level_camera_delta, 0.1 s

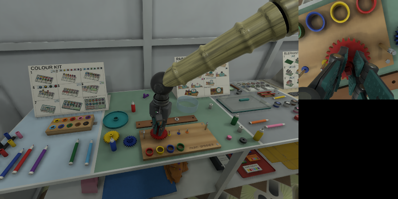R 46 438 430, -1 100 0, -90 0 44, 13. Base. Camera 1304, 0 54 84, 100 0 0

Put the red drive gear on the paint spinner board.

R500509499500500500487 B500500500
